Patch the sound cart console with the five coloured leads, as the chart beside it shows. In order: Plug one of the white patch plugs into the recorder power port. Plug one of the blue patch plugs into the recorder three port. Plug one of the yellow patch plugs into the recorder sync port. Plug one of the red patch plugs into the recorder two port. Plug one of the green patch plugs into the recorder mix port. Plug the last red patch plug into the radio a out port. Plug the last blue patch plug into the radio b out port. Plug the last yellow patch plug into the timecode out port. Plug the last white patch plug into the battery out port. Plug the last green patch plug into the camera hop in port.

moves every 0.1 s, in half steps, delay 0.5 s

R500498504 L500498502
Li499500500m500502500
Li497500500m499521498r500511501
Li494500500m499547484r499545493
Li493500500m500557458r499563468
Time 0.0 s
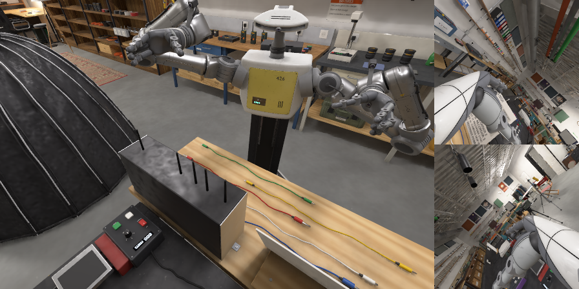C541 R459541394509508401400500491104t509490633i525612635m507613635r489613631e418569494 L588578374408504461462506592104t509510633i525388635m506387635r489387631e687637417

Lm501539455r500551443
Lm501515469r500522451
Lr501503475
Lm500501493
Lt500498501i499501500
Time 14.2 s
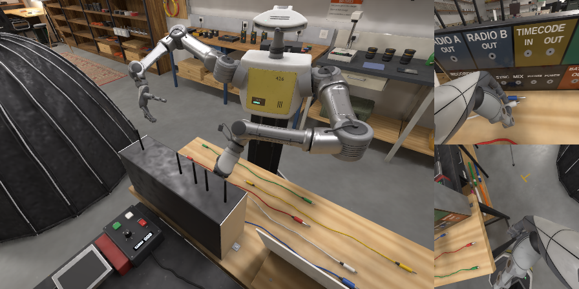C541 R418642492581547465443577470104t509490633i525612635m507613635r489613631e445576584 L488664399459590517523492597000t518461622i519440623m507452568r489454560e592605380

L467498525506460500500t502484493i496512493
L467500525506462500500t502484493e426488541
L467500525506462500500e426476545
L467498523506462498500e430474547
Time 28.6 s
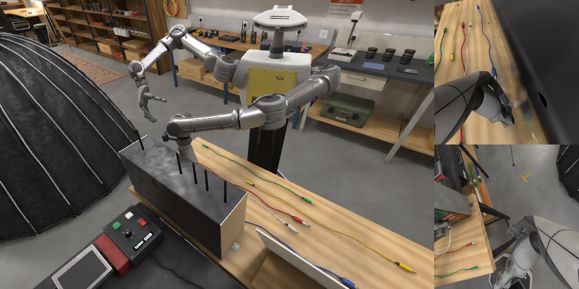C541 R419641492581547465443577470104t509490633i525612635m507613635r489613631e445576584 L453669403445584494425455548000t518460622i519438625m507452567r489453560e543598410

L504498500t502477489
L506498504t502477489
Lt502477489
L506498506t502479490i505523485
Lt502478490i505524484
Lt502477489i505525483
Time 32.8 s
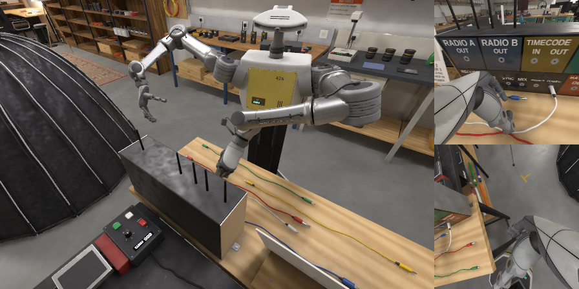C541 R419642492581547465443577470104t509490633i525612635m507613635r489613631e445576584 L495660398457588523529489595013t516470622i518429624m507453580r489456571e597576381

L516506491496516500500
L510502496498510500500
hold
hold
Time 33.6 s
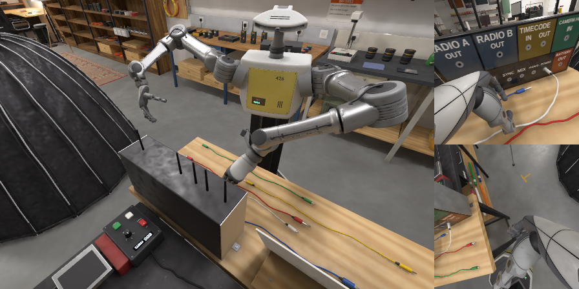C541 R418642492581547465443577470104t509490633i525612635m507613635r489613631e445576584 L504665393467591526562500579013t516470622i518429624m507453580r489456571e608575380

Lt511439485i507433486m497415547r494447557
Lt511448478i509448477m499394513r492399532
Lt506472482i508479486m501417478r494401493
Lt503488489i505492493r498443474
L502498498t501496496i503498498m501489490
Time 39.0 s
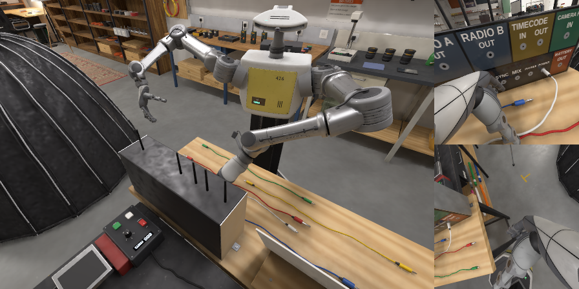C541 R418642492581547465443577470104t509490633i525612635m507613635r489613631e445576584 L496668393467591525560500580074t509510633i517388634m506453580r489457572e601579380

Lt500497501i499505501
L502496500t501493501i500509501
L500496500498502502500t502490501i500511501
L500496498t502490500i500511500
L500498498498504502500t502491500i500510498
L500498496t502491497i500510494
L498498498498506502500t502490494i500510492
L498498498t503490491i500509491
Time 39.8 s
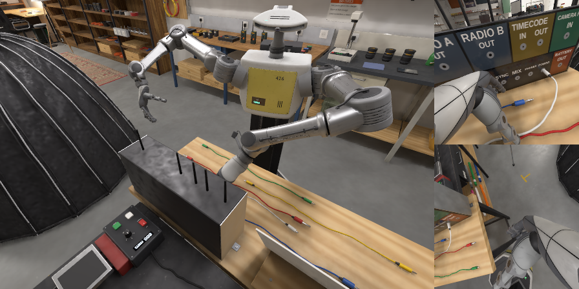C541 R418642492581547465443577470104t509490633i525612635m507613635r489613631e445576584 L496667393467591525560500580061t510503634i516397635m506453580r489457572e601579380

L500498498498506502500t502490491i500509494
L500498498t502491494i501509497
L500498496498504502500t502491497i501510499
L498500496498506502500i501505500
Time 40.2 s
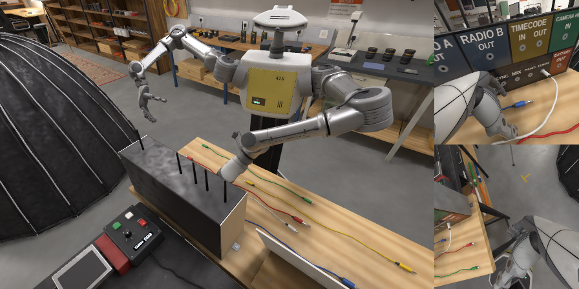C541 R419642492581547465443577470104t509490633i525612635m507613635r489613631e445576584 L495667392467591525563502578041t512490631i516412629m506453580r489457572e601579380

L498500496t501496500i501504500
L500498498500504502500t500496500i500502500
L500496498500504502500t500502500i500501500
L500498498498504502500t500497499i501506498m500500499r500500499
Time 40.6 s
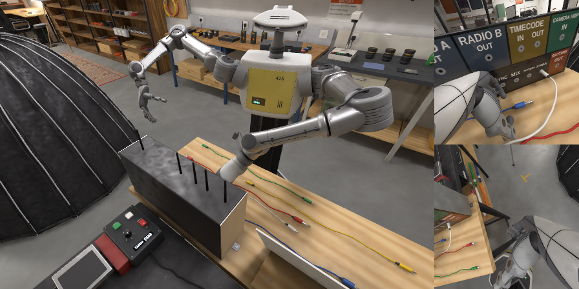C541 R419642492581547465443577470104t509490633i525612635m507613635r489613631e445576584 L494667391467591525565503576022t515478622i517425623m506453580r489457572e601579380

Lt500499500i500501500m500499500r500500499
Lt500499500
L502498500500502500500t500495499i500504499m500500499r500500499
Lt500499500i500499500m500501500r500500501
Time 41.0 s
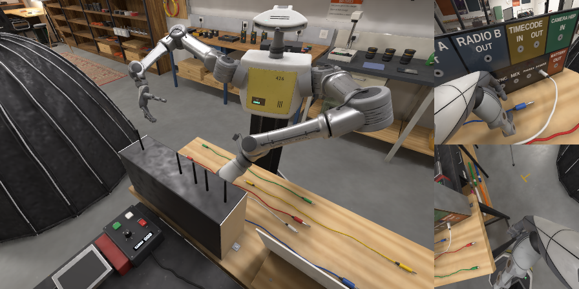C541 R418642492581547465443577470104t509490633i525612635m507613635r489613631e445576584 L494667391467591525568504573017t516473622i518428624m506453580r489457572e601579380

Li500501500r500500501
Lt500500501i499497501m500500501
L502500502
L498504504
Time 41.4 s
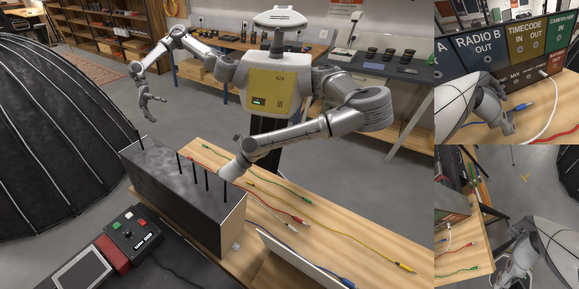C541 R418642492581547465443577470104t509490633i525612635m507613635r489613631e445576584 L494668390467591525569505572014t516472622i518430623m507453580r489457571e601579380

L490510504e482508501
L480520505e470516503
L474528509e464526502
L474534509
L480534509500502502500
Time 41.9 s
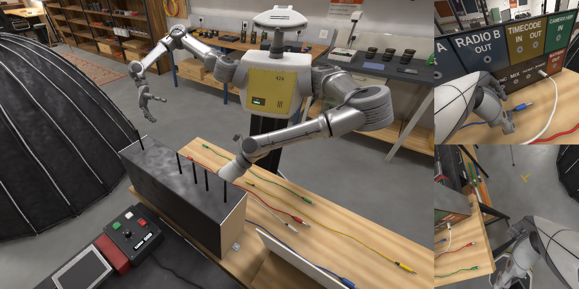C541 R419642492581547465443577470104t509490633i525612635m507613635r489613631e445576584 L493668390467591525569505572013t516470622i518429624m507453580r489457571e600579380

L490532508
L496526506
L500518504
L502512502
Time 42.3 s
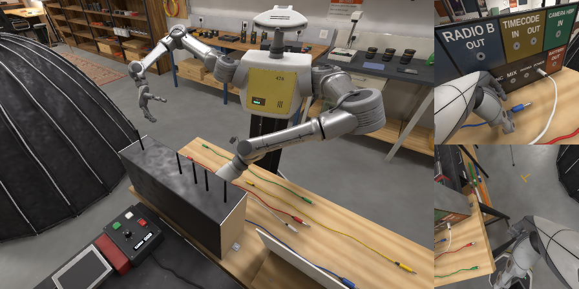C541 R418642492581547465443577470104t509490633i525612635m507613635r489613631e445575584 L489673391467591526569505572013t516470622i518428624m507453580r489457571e594583380

L502506502
L502504502
hold
hold
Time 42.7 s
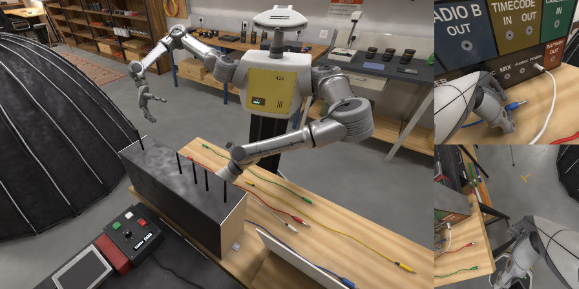C541 R419641492581547465443577470104t509490633i525612635m507613635r489613631e445575584 L486679393467591526570505571013t516470622i518428624m507453580r489457571e592589380

L502498500t500499500i500502500
L500498498t501496500i501505500
hold
Lt501496500i501505500
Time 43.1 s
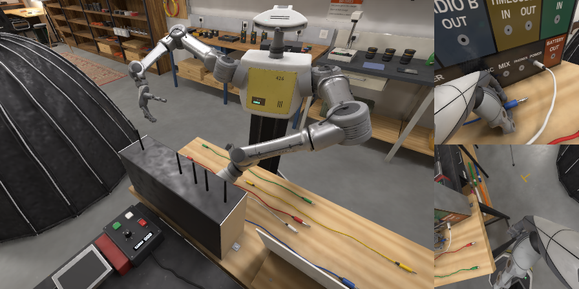C541 R419641492581547465443577470104t509490633i525612635m507613635r489613631e445575584 L486681393467591526570505571012t516470622i518428624m507453580r489457571e592590380

Lt500496500i500505500
Lt500496500i500505500
Lt500496501i500505500
Lt500497499i501504498
Lt501492497i502510495m500500497r500500497
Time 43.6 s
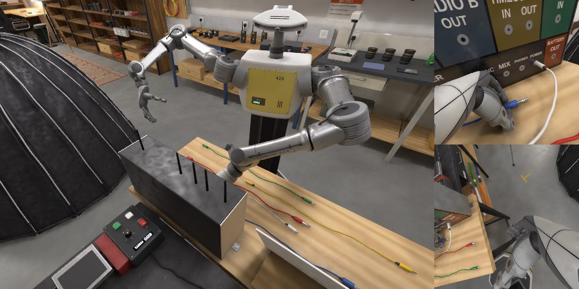C541 R418642492581547465443577470104t509490633i525612635m507613635r489613631e445575584 L486681392467591526570505571006t517466622i519433624m507453580r489457571e592590380

L502498502t501486494i503515491
L502490502t501485494i503515492m500500496r500500497
L504478502t502483494i503515492m500500497r500500497
L504462502500498500500t501484494m500500497r500500497
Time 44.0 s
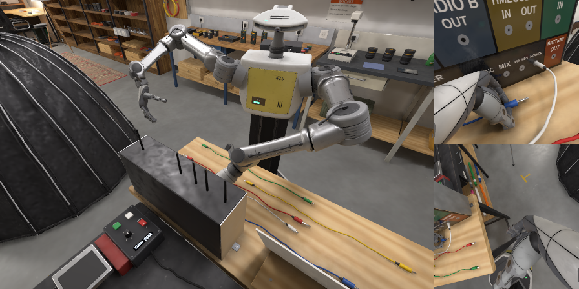C541 R419641492581547465443577470104t509490633i525612635m507613635r489613631e445575584 L486680392467591526570505571002t517463623i519436625m507454580r489457571e592590380

L506452502500496500500t501484494m500500497r500500497
L508448502502490500500t502485494i499515492m500500497r500499497
L514456505504482500500t502485494m500500497r500499497
L518468507506472500500t502485494m500500497r500499497e508486500
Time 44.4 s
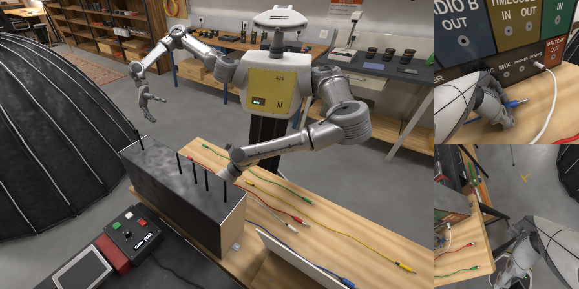C541 R418642492581547465443577470104t509490633i525612635m507613635r489613631e445575584 L486679392467591526570505571000t518462622i522438623m507453575r489457567e592589380

L522480509508468498500e502498500
L522488509508464498500t502485494m500499498r500499498e498504500
L524490509508462500500
L524490509506462500500
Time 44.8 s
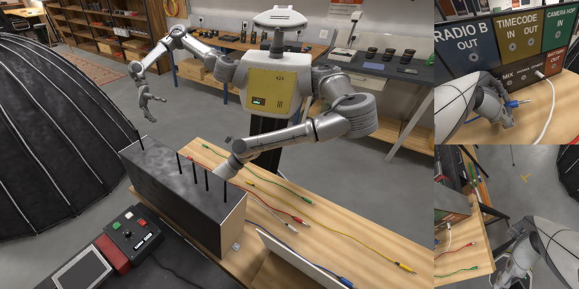C541 R418642492581547465443577470104t509490633i525612635m507613635r489613631e445575584 L487669393465590524564504576000t518462622i521438623m507453572r489456563e595583380

L524490509506462498500t502485494m500499499r500499499
L524490509508462498500
L524490511508462498500
L522490509508462500500
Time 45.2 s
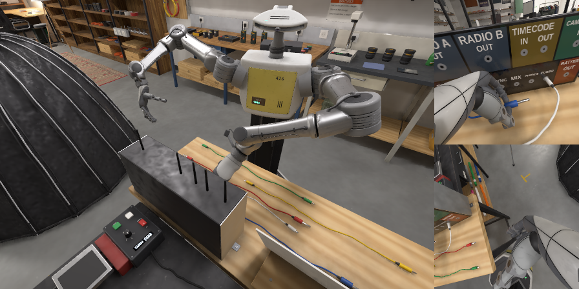C541 R418642492581547465443577470104t509490633i525612635m507613635r489613631e445576584 L491666394459589520543499590001t518462622i520438623m507452569r489455561e596583380

L522490509508462500500
L524492509508462498500
L522492509508462498500
L520494505508462498500
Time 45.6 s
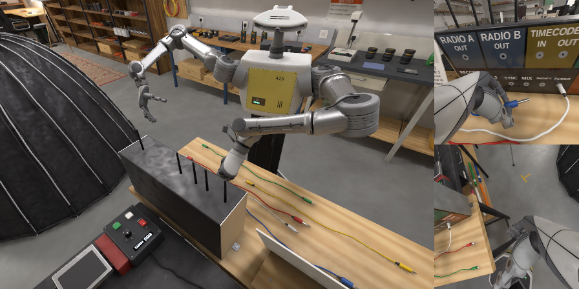C541 R418642492581547465443577470104t509490633i525612635m507613635r489613631e445576584 L495664395455588513518494598001t518462622i520438623m507451568r489454560e594583380

L518494499508462498500
L514496491508462498500
L513500487508460498500
L513502485508462498500
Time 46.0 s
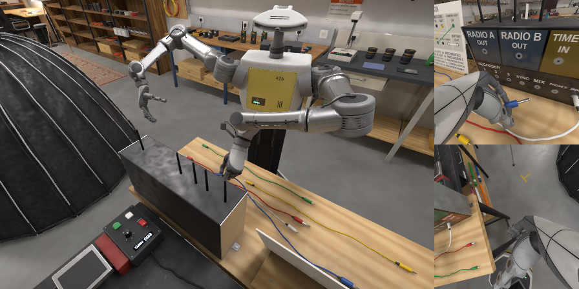C541 R419642492581547465443577470104t509490633i525612635m507613635r489613631e445576584 L499662396452588506491488599001t518462622i520438623m507451568r489454560e591584381

L513500485508462500500
L513500483506462500500
L511502482506464500500
L507506482506468498500
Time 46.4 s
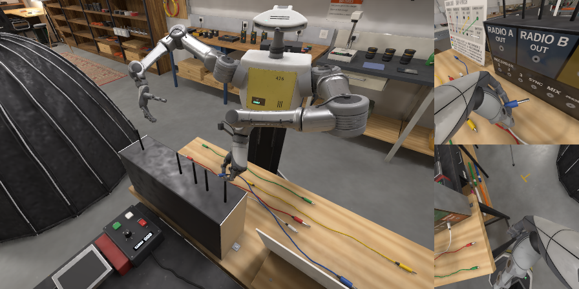C541 R419642492581547465443577470104t509490633i525612635m507613635r489613631e445576584 L502662394452588498464482592001t518462622i520438623m507451568r489454560e588585382

L501510480506472498500
L493518478504478500500
L485524475504482500500
L485524477502486500500
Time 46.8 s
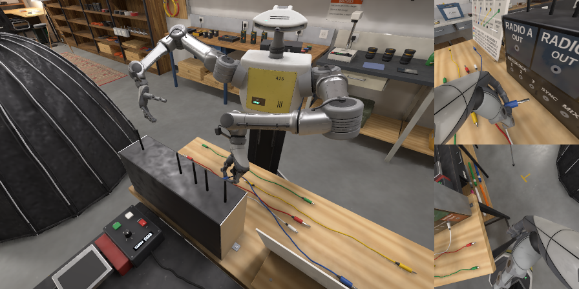C541 R419641492581547465443577470104t509490633i525612635m507613635r489613631e445576584 L504662390454588490441478578001t518462622i520438623m507451568r489454560e585588382

L487520481502490500500
L491514488500494502500
L496508492500496502500
L500502498
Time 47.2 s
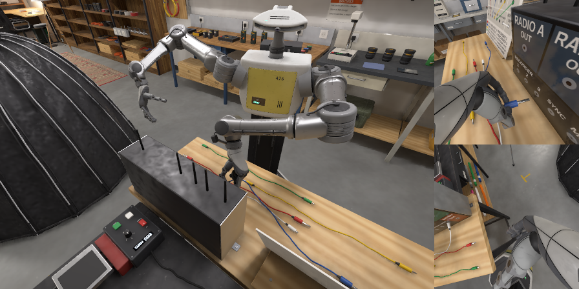C541 R418642492581547465443577470104t509490633i525612635m507613635r489613631e445576584 L503666385456589486429475566001t518462622i520438623m507451568r489454560e582592383

L500500500
L500500500500500500500
L502498500
hold
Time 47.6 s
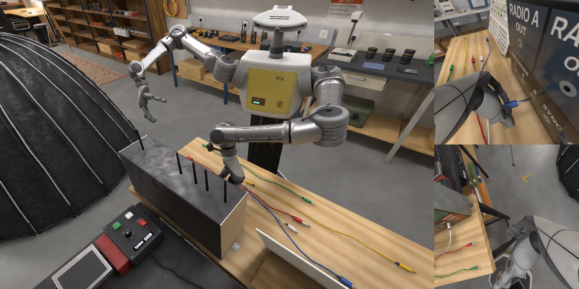C541 R418642492581547465443577470104t509490633i525612635m507613635r489613631e445576584 L500670382457589484425475562001t518462622i520438623m507451568r489454560e580595383

hold
hold
L502498502500498500500t504484494i502515493
L500498500500494500500
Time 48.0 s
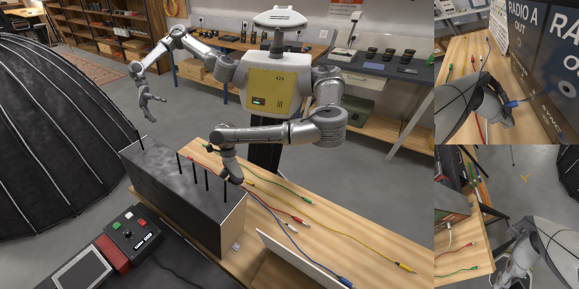C541 R418642492581547465443577470104t509490633i525612635m507613635r489613631e445576584 L500670382457589484425475561001t518462622i520438623m507451568r489454560e579595384

L498498500500490500500
L498500500500486500500
L498500498500486500500
L496498496
L496498494500496500500t504484493i499516491
L494498492t505484493
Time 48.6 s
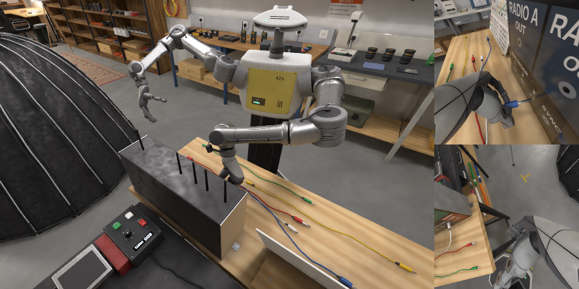C541 R419642492581547465443577470104t509490633i525612635m507613635r489613631e445576584 L499670381458589483424475559001t518462622i522438624m507451568r489454560e578595384

L494498492t505484493i502515492
L494498490t505484494i503514493
L496498490t505484494
Lt505484494
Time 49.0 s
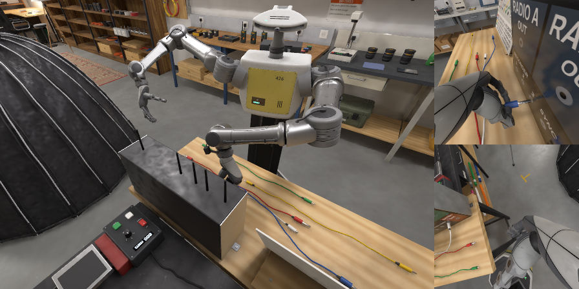C541 R418642492581547465443577470104t509490633i525612635m507613635r489613631e445576584 L498670381459589480419475553001t518462622i522438624m507451568r489454560e576596385

Lt505484494i502515492
Lt505484494
Lt505484493
L502498500t505481492i503517491
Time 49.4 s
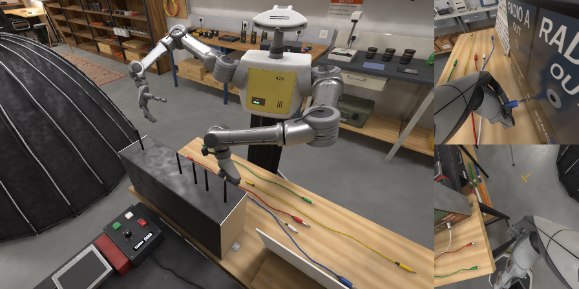C541 R418642492581547465443577470104t509490633i525612635m507613635r489613631e445576584 L497670379459589480419475553001t518462622i519438624m507451568r489454560e575596385

L500498498t506477489i505521487
L498498494t505477489i502523485
L492498492t506476489i500524485
L492498490t506476489i504523487
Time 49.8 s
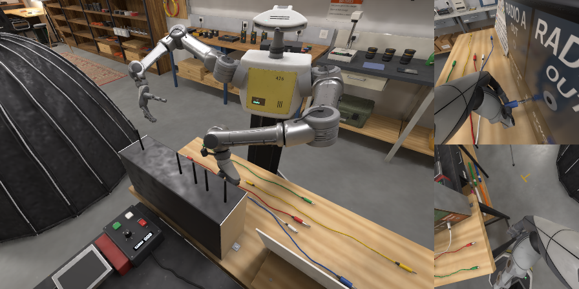C541 R418642492581547465443577470104t509490633i525612635m507613635r489613631e445576584 L497670378459589480419475553001t518462622i519438624m507451568r489454560e575596385

L493500488t506475488i504522487
L495500486
L493498484
L491500484
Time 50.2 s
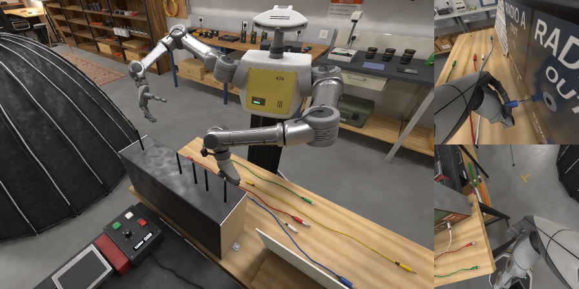C541 R419641492581547465443577470104t509490633i525612635m507613635r489613631e445576584 L496670378459589480419475553000t518462622i519438623m507451568r489454560e575596386

L487500481
L489500483
L495498488
L496498492500500502500
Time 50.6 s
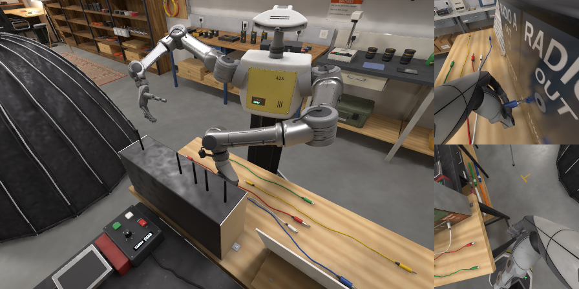C541 R419641492581547465443577470104t509490633i525612635m507613635r489613631e445576584 L495670376459589480419475553001t518462622i520438624m507452568r489454560e574597386

hold
hold
L500500496
L502500498
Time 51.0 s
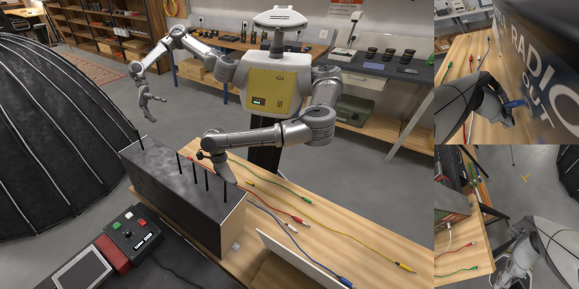C541 R419641492581547465443577470104t509490633i525612635m507613635r489613631e445576584 L493670374460589480419475553000t518462622i520438624m507452568r489454560e573597387

L504500502
L506500504
L506500504t507475489i504522487
Lt507475489
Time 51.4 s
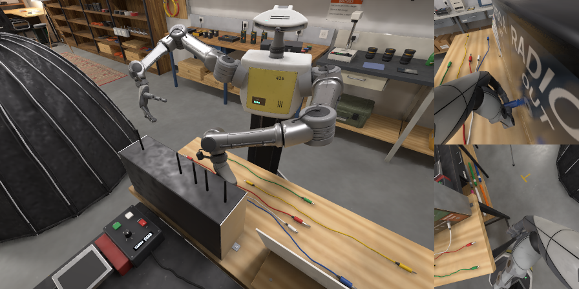C541 R419641492581547465443577470104t509490633i525612635m507613635r489613631e445576584 L493670374459589480419474553000t518462622i520438624m507452568r489454560e573597386

Lt506475488
Lt507475488
Lt505481492i503517491
Lt502493498i501506498
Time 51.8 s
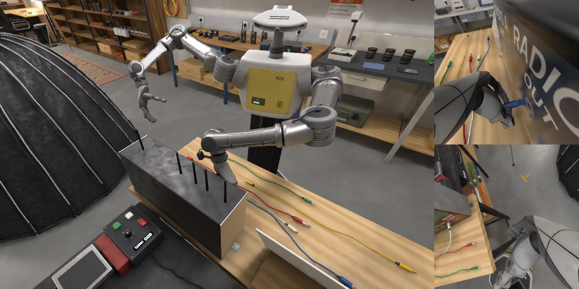C541 R418642492581547465443577470104t509490633i525612635m507613635r489613631e445576584 L493670374459589480419474553000t518462622i520438624m507452568r489454560e574597386

L504498502t500501500i499500500
hold
L502498502t500501499i499500499
Li499499499
L504494504t500502500i499497499
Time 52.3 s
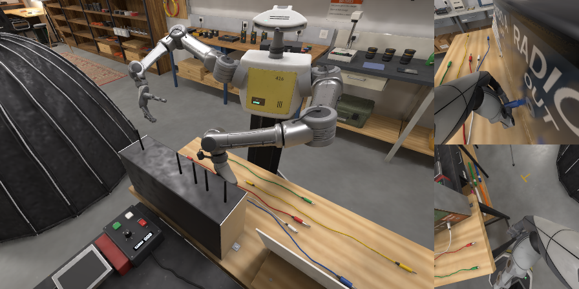C541 R418642492581547465443577470104t509490633i525612635m507613635r489613631e445576584 L494670374459589480419474553000t518461622i522438624m507452568r489454560e574597386

L508488504t499506500i499492499m500501504r500501503
L512480507t499507501i499492500m500501506r500501505
L520472509500504500500t499504500i499495500m500500506r500501506
L526466511498508500500t500501500i500499500m500500507r500501506
L531468513496516500500i500501500m500500506r500501505
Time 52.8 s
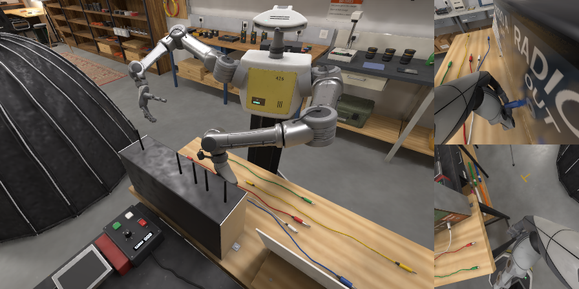C541 R418642492581547465443577470104t509490633i525612635m507613635r489613631e445576584 L494670374459589480419474553004t517464622i519436624m507452568r489454560e574596386

L533474516496524500500r500501504
L537482516496532498500m500500502r500501503
L537488514494536498500
L537492514494538498500
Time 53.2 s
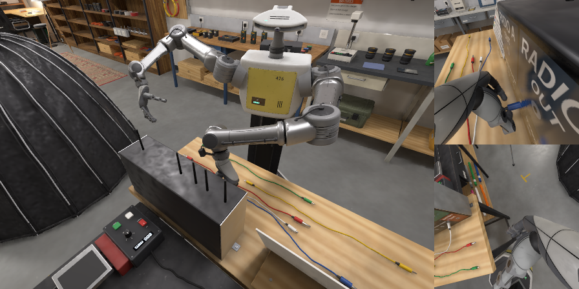C541 R418642492581547465443577470104t509490633i525612635m507613635r489613631e445576584 L496666376459589481420474555014t516470622i518428623m507452574r489455566e577593385

L537492516494538500500
L537492516494538500500
L537492516494538500500
L535492514494536498500
